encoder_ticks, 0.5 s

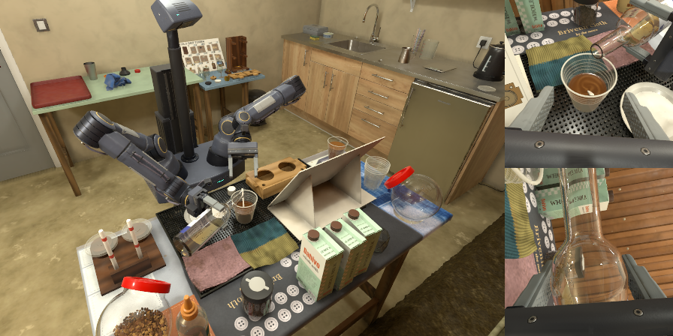R joints 28 36 32 125 -18 -57 65, 576 -142 131, 95 30 -1, 3 -7 100, 74. L joints 39 41 88 130 70 -50 76, 448 22 153, 73 -44 -53, -51 -86 0, 79. Torso joints 385. Base. Camera 1172 -428 782, -68 46 -58, 56 83 0
2365,2462,2409,3469,1845,1404,2783,74,2497,2510,3053,3530,2844,1481,2915,79,385,0,0,2048

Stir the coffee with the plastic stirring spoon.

2471,2375,2484,3464,1764,1521,2988,64,2486,2508,3051,3514,2889,1473,2881,71,387,0,0,2048
